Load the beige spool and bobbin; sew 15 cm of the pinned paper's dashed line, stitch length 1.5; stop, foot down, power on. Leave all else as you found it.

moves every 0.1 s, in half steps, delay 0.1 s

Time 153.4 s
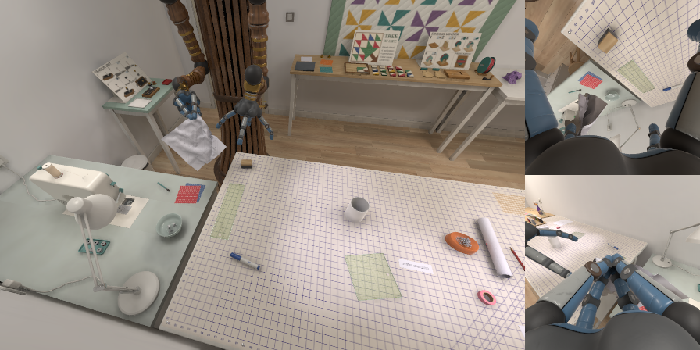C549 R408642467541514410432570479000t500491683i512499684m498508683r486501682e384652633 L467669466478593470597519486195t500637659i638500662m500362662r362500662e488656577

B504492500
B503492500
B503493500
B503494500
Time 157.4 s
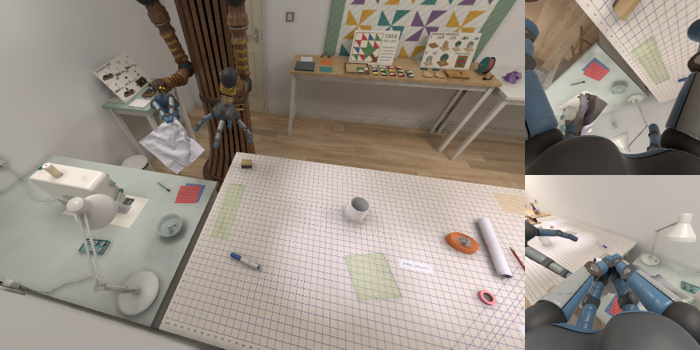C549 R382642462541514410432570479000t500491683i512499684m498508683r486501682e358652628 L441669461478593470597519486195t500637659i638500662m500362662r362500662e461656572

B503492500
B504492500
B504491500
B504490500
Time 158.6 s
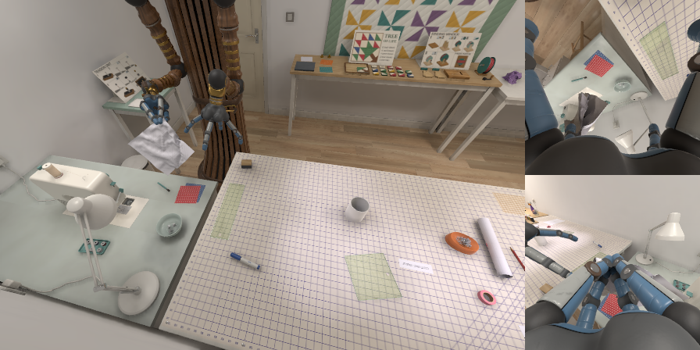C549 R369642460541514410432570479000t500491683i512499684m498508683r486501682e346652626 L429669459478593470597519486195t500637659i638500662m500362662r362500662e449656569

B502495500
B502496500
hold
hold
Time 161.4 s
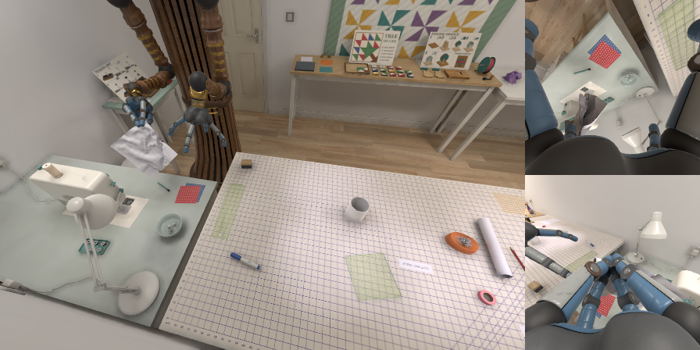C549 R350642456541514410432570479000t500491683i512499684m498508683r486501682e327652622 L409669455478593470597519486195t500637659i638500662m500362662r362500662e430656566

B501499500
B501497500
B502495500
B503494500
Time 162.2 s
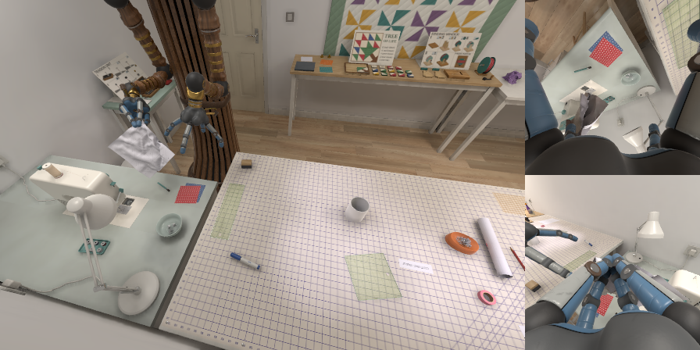C549 R346642455541514410431570480000t500491683i512499684m498508683r486501682e322652621 L405669454478593470597519486195t500637659i638500662m500362662r362500662e425656565

B506486499
B506485500
B506485500
B507485500
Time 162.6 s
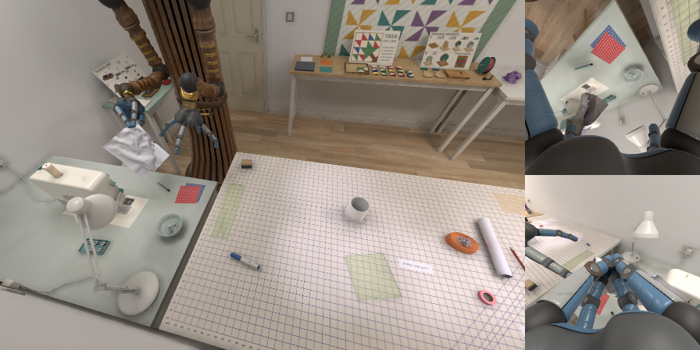C549 R339642454541514410431570480000t500491683i512499684m498508683r486501682e316652620 L398669453478593470597519486195t500637659i638500662m500362662r362500662e419656564

B507485500
B507485500
B506486500
B506486500
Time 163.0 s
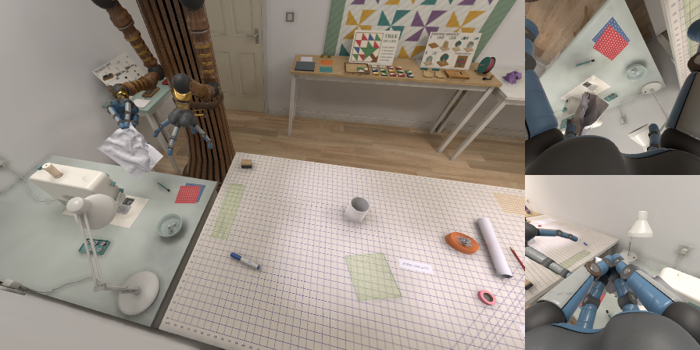C549 R332642453541514410432570480000t500491683i512499684m498508683r486501682e309652619 L391669451478593470597519486195t500637659i638500662m500362662r362500662e412656562

B506487500
B505488500
B504489500
B504490500
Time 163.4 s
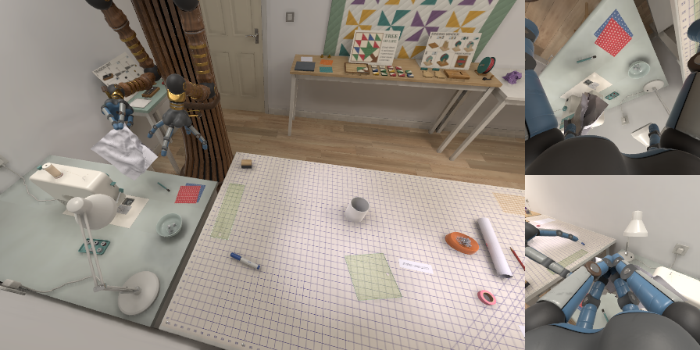C549 R326642452541514410432570480000t500491683i512499684m498508683r486501682e303652618 L385669450478593470597519486195t500637659i638500662m500362662r362500662e406656561

B504492500
B503495500
B501497500
hold
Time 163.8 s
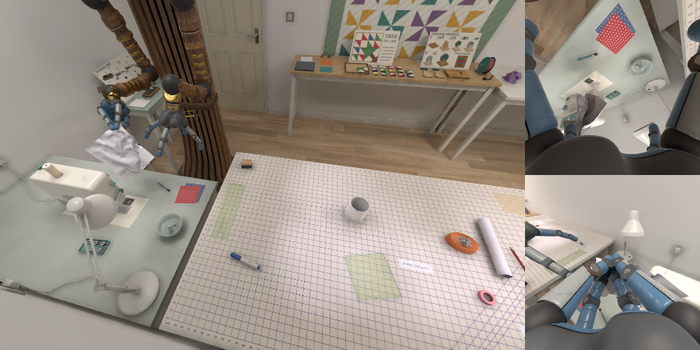C549 R322642451541514410432570480000t500491683i512499684m498508683r486501682e299652617 L381669450478593470597519486195t500637659i638500662m500362662r362500662e402656560

hold
hold
hold
hold
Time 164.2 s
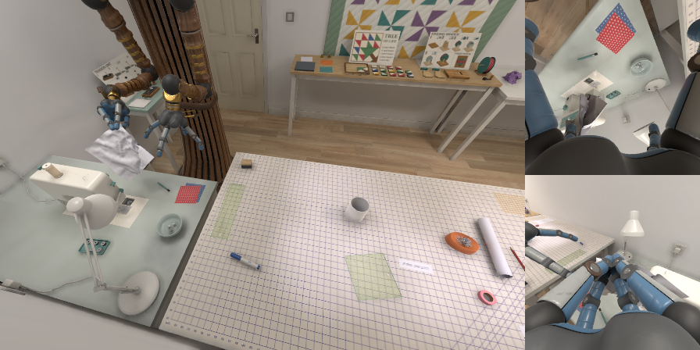C549 R322642451541514410431570480000t500491683i512499684m498508683r486501682e299652617 L381669450478593470597519486195t500637659i638500662m500362662r362500662e402656560

hold
hold
hold
hold
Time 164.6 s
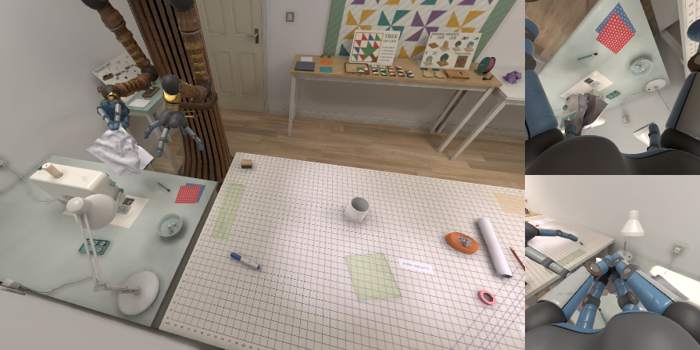C549 R322642451541514410432570480000t500491683i512499684m498508683r486501682e299652617 L381669449478593470597519486195t500637659i638500662m500362662r362500662e402656560

hold
hold
hold
hold
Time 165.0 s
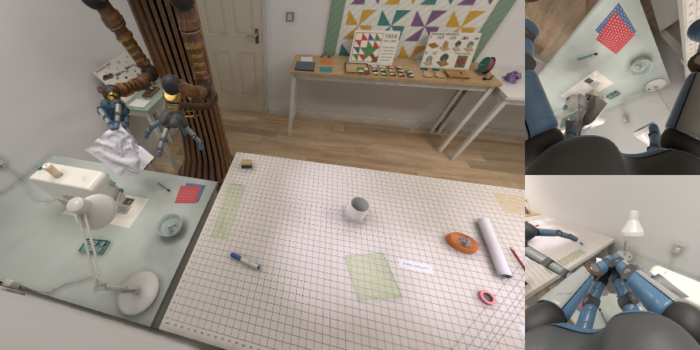C549 R322642451541514410431570480000t500491683i512499684m498508683r486501682e299652617 L381669450478593470597519486195t500637659i638500662m500362662r362500662e402656560

hold
hold
hold
R494516502
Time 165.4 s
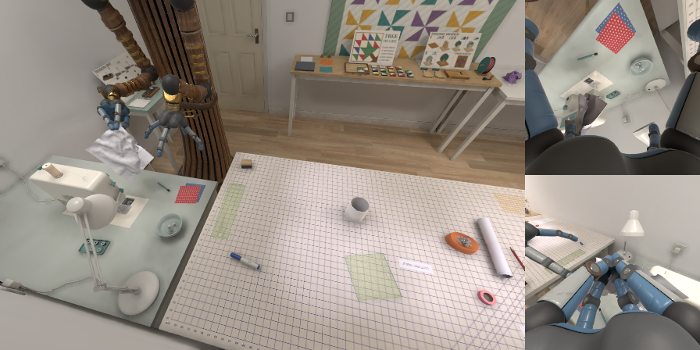C549 R322642451541514410431570480000t500491683i512499684m498508683r486501682e299652617 L381669450478593470597519486195t500637659i638500662m500362662r362500662e402656560

R486534501
R480554497
R476568496500498500500
R474574496
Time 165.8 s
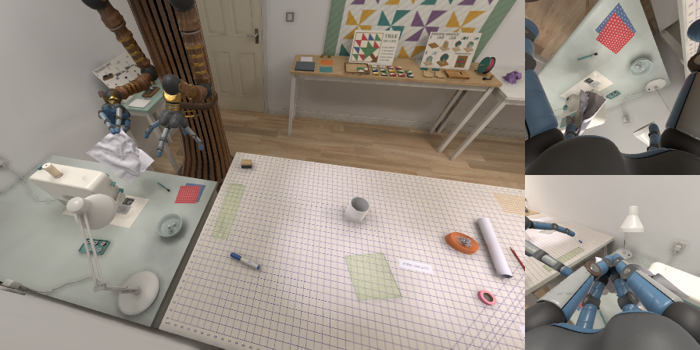C549 R319650450541514410431570480000t500491683i512499684m498508683r486501682e298652617 L381669450478593470597519486195t500637659i638500662m500362662r362500662e402656560

R472576498
R472578498
R474576500500498500500
R481574511
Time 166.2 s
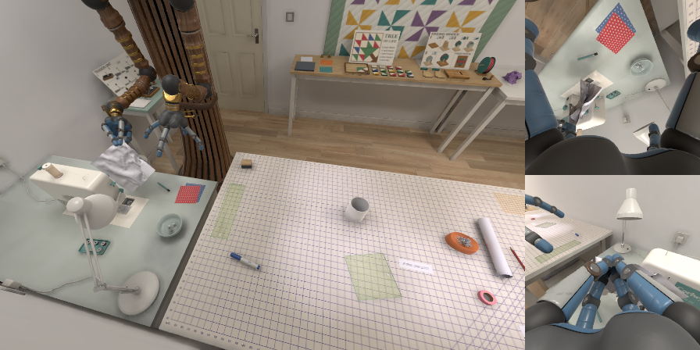C549 R313667449542514410432570479000t500491683i512499684m498508683r486501682e295652616 L381669450478593470597519486195t500637659i638500662m500362662r362500662e402656560

R485570523
R492566535
R497560542500498500500
R499558548
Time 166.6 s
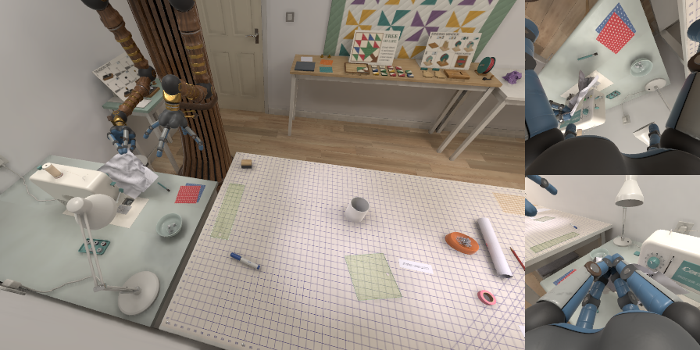C549 R310682453543514411432570478000t500491683i512499684m498508683r486501682e294652617 L381669449478593470597519486195t500637659i638500662m500362662r362500662e402656560

R497558548
R497558548502498502500
R497556548
R495552550
